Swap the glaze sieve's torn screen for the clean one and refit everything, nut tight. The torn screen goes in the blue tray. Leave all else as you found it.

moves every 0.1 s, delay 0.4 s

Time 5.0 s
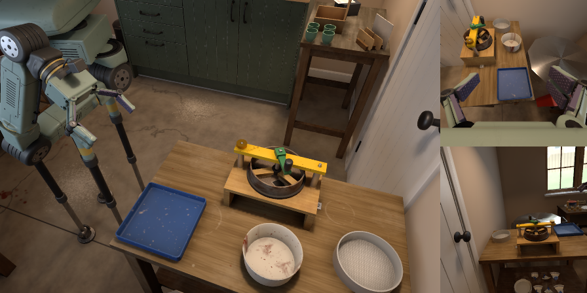C544 R436606374569562463456495410120e355649404

hold
B503497497
B511491489
B523482478
B533473468
B541466460
B544462456
B545461454
B543463456
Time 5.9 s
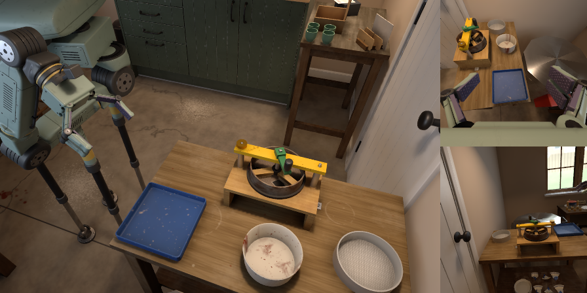C544 R437606365567562460452494412120e356649400

B538468461
B532473468
B522482479
B511491489
hold
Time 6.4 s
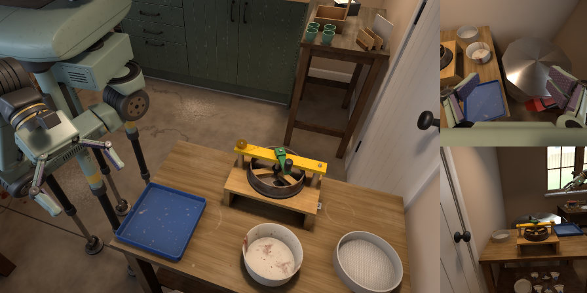C544 R437606331560563451440495420120e362649376

hold
hold
hold
hold
hold
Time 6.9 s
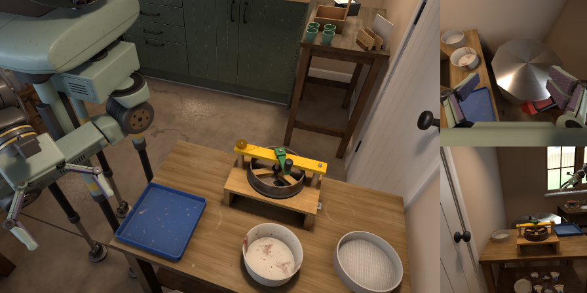C544 R435606316557563446435495424120e364649365

hold
Re507505494
Re516509487
R502500501500500500460e519509485
R510501507501501500460e506497495
R521502515502502501460e489484507
R533502524505503502460e483467511
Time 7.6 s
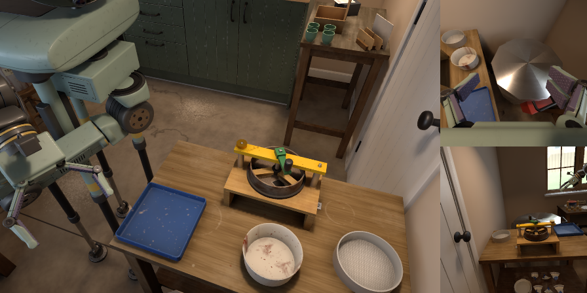C544 R435606316557562446435495425120e365650365

R542504530509506503460
R546505532511507503460e493443508
R548505533511507503460e495434512
R545504533510508503462e507435508
R547504533510508503500
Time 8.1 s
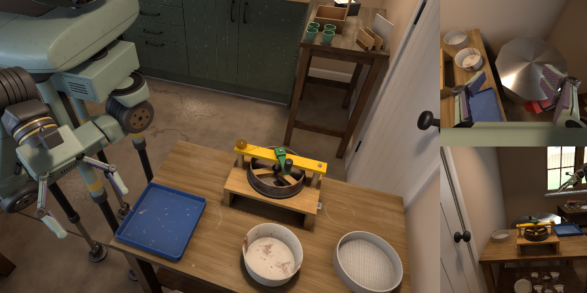C544 R444607322555565447433496426098e365645364

R547504533510509503500
R548504534510509504500e546457484
R548504534509509504500e560472474
R546504532509509504500e570488468
R547503533509510504500e578493470
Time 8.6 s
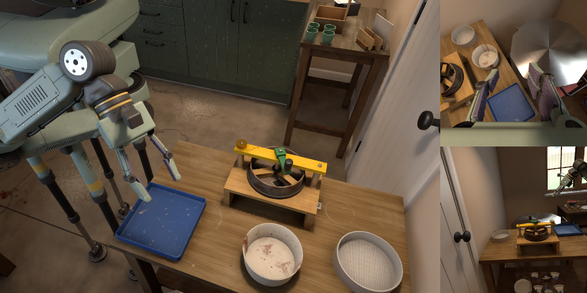C544 R468609339542578453422505437053e368614365

R547503533508510504500e580495479
R546504533507510504500e571488492
R546504533507510505500e562480505
R546503533507510505500
R547504533507510505500
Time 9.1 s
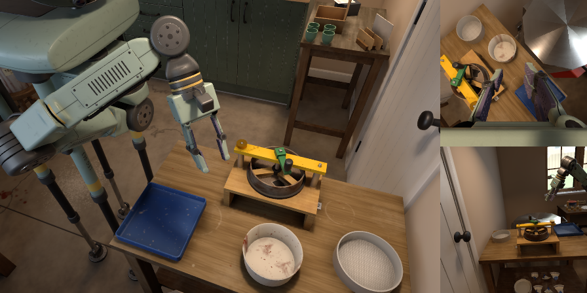C544 R494611357528588462412508454042e402600353

R546504532507509504500
R544504531506509504500
R535503525504506502500
R527502518502503501500e530499512
R514501508e516503504
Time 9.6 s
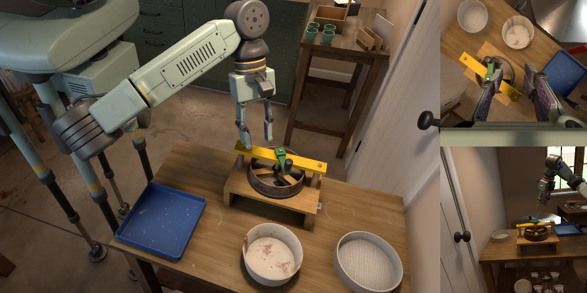C544 R519613375512595470404503472042e437590356

R505501503
hold
hold
R499512497
R498525496
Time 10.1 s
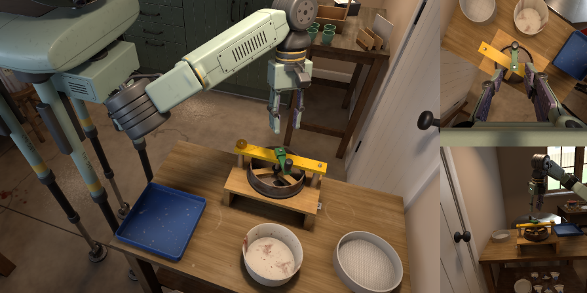C544 R535615387504597475402499482042e457586364

R497536496
R498539497500500499500
R499533498
R500523499
R500511500
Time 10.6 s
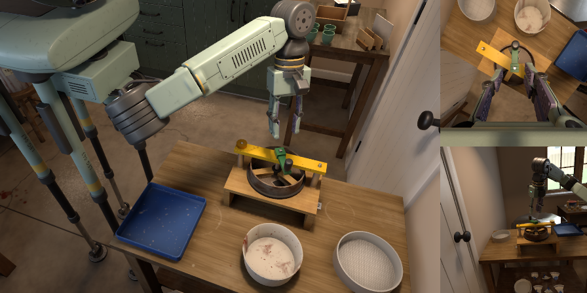C544 R535620386505597475402500482042e456589362

hold
hold
R500500500500500500473
hold
hold
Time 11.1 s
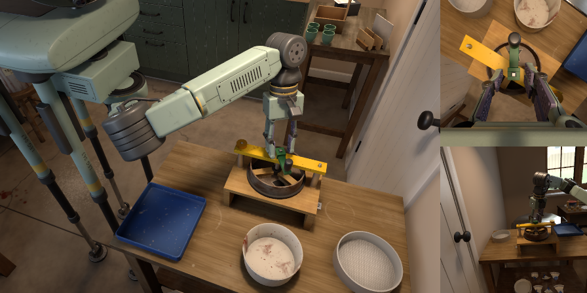C544 R534635385505597475402501482042e454594357

hold
hold
hold
hold
hold
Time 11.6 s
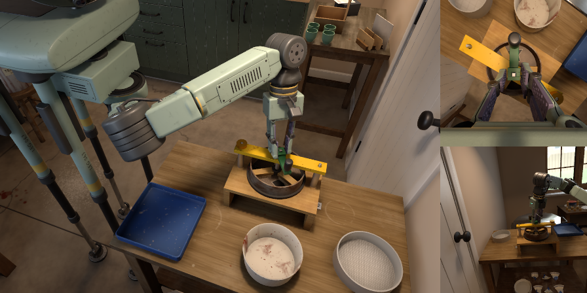C544 R534635385505597475402501482024e454594357

hold
hold
R499498501497500500500
R499496502494500499500
R500489502495500499500
R501480501
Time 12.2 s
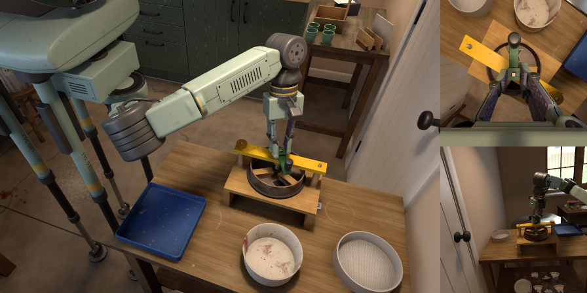C544 R534635385505597475402501482024e454594357

R502470499500498500500
R505464498501495501500
R514467495501489501500
R523479492502485502500
R531494489502483502500e522511502
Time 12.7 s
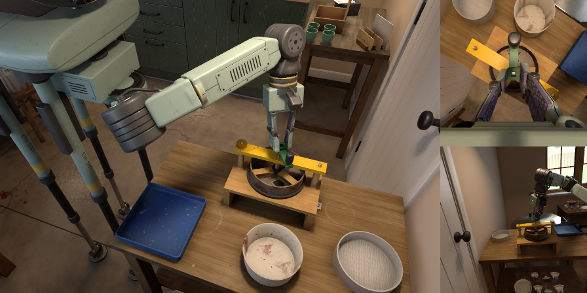C544 R534629385506595469402501482024e454590360

R535506488502483501500
R535514488502482501500
R534515488502482500500
R534516488501482500500
R535516488501482500500
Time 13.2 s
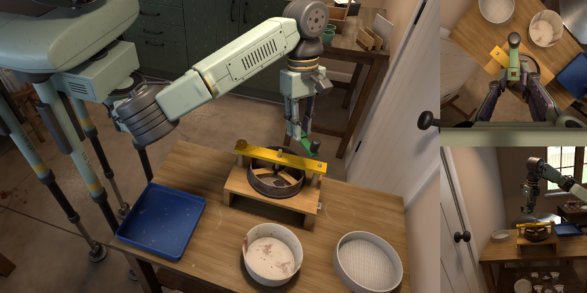C544 R545617382510596475409498459024e460589363

R535516488501482499500
R534516488501483499500
R533517488501483499500
R533518489501482498500
R532521489500482498500
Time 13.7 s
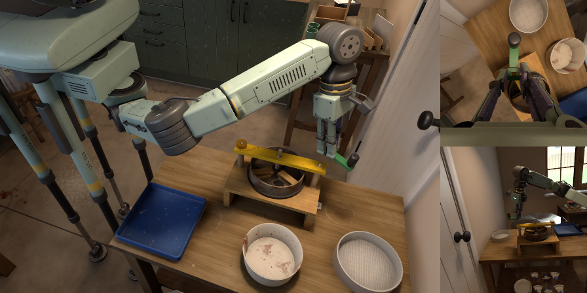C544 R564625375515597483427499432024e472598364

R530524489500482498500
R528527491500482498500
R525529491500482497500
R522532492499482497500
R518535494499483497500
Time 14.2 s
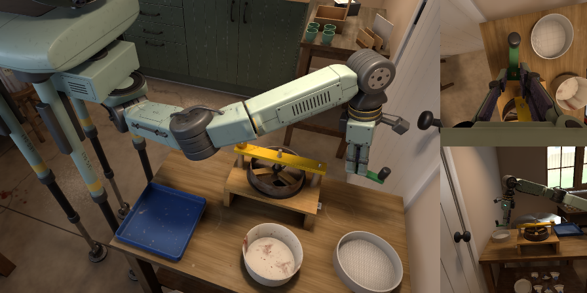C544 R581635369521597491453501412024e483606368

R514537496499483497500
R510537497500482497500
R506537498500483497500
R504538498499484496500
R502536499499487497500
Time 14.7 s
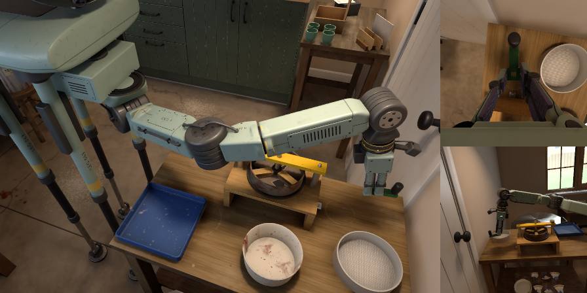C544 R592652365526597498484502401024e489616370

R500533500500492498500
R500525501500496499500
R500517501
R500507500
hold
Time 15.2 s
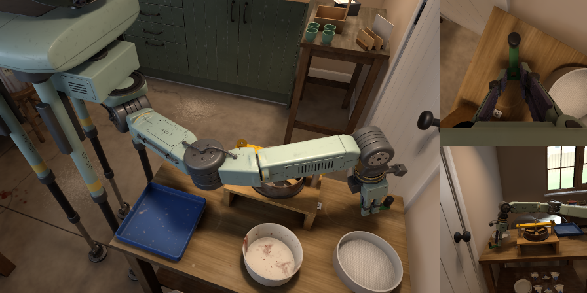C544 R595670364531595504511501401024e487628365

hold
R500500500500500500518
hold
hold
hold
hold
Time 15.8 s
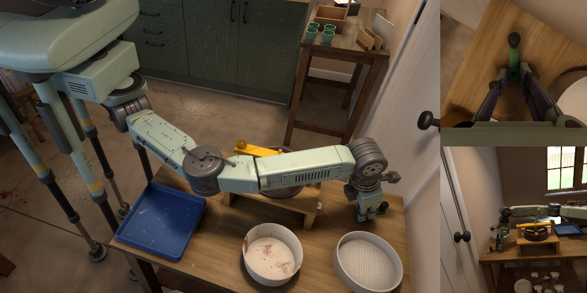C544 R595678365531595505514501401024e486632364

hold
R500493500
R500481499
R500467500501504501500
R499457500502509502500
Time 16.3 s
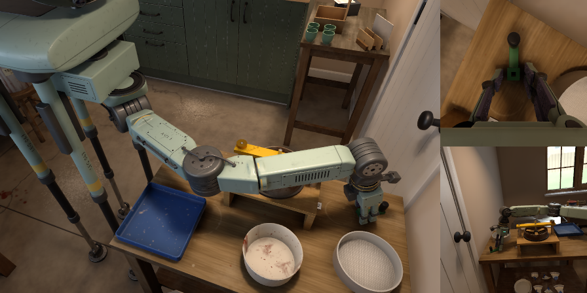C544 R595678365531595505514501401042e486632363

R497455502504513503505
R495457502505516504500
R491460503504517504500
R487462504504518504500
R482464506504518504500
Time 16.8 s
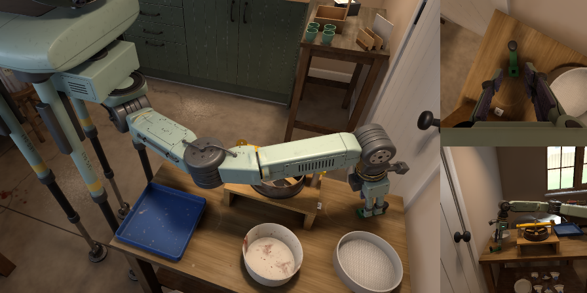C544 R595665364530595505508503400042e488626366

R478467507504517504500
R474471509504517504500
R470474510504518504500
R468479510504518504500e482491488
R466482512504518504500
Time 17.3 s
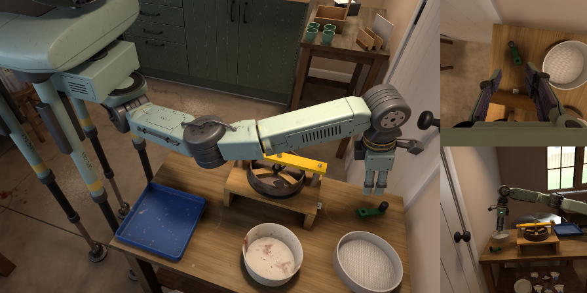C544 R590646366526596504480510403047e488613370

R464485512503518504500
R463487512503517505500
R463488512503517505500
R463488513503518504500
R463487513503519504500
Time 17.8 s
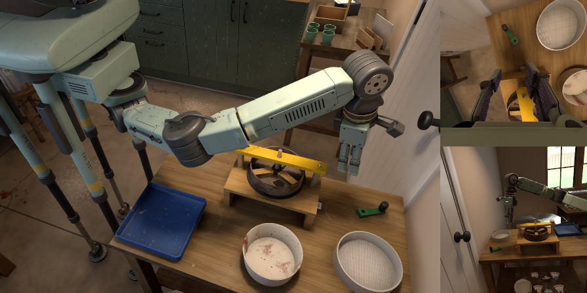C544 R573631372520598503445514417047e478607364

R463487513503518504500
R462488513503518504500
R462488513502518504500
R463487513502518504500
R463487513502518504500
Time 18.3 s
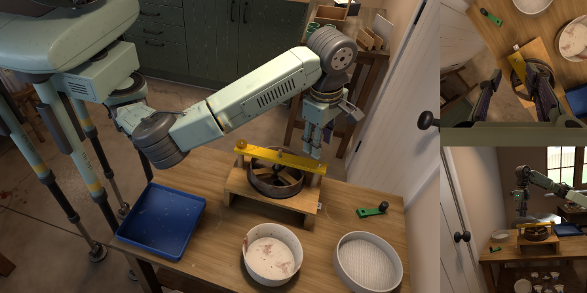C544 R554623378515599501420513441047e465601358

R463488512502518504500
R463489512502518504500
R463494513501518504500e475490500
R462502513501518504500e474493498
R467514511501518504500e474498496
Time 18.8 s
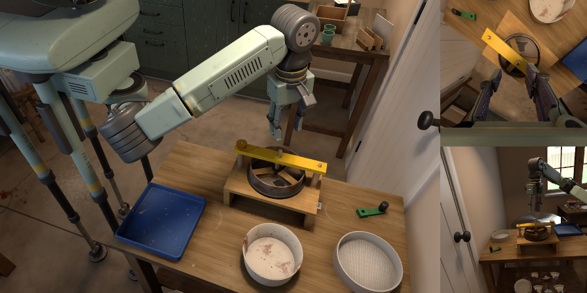C544 R533617385509600501405509472047e451594357

R474527509501517504500e484510491
R483533506501514503500e493520487
R493530503501508502500e498517490
R498520501
hold
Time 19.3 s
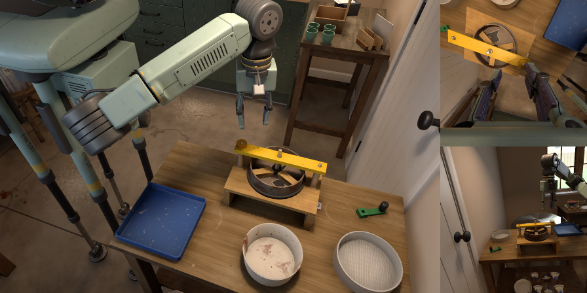C544 R516615391504600500400504501047e437589356

R500502500500500500500
R500500500
hold
R500505500
R500515500
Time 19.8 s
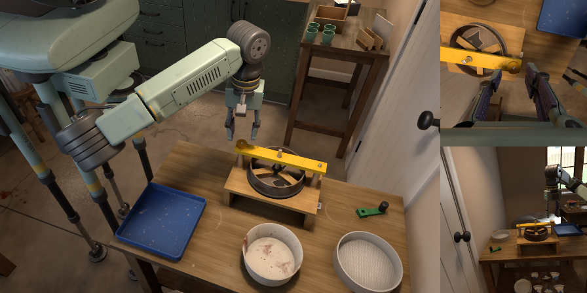C544 R510628393500600500402500518047e434595352

R500520500
R500519500
R501513500
R500506500
hold
R500500500
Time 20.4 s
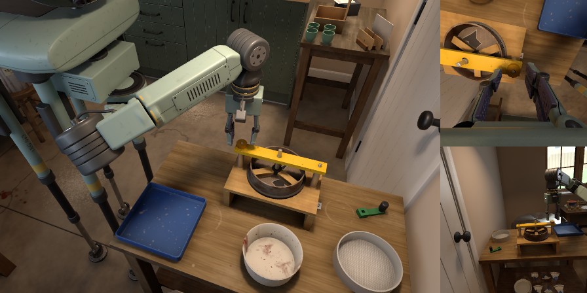C544 R510634393500600500402500518047e434597351

R500500500500500500473
hold
R500500500
hold
hold
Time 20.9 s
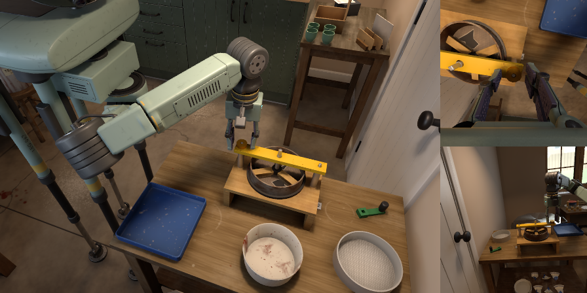C544 R510637393500600500402500519047e434598350

hold
hold
hold
R500500500500493500500
R500500500500480500500
